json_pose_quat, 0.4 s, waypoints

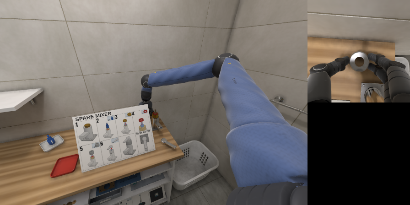R 877 -368 55, 34 -6 -94, -17 -99 0, 48, tips 0 -36 176, 15 34 178, -15 35 178. Base. Camera 137 -51 615, 77 -43 -48, -49 -87 0
{"arm": {"position": [0.877, -0.368, 0.055], "rotation": [0.015, 0.981, -0.082, 0.174], "gripper": 0.048, "thumb": [0.000, -0.036, 0.176], "index": [0.015, 0.034, 0.178], "middle": [-0.015, 0.035, 0.178]}, "base": [0.000, 0.000, 0.000]}

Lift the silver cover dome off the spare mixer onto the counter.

{"arm": {"position": [0.877, -0.367, 0.036], "rotation": [0.013, 0.980, -0.082, 0.178], "gripper": 0.033, "thumb": [0.000, -0.026, 0.174], "index": [0.015, 0.027, 0.176], "middle": [-0.015, 0.028, 0.176]}}
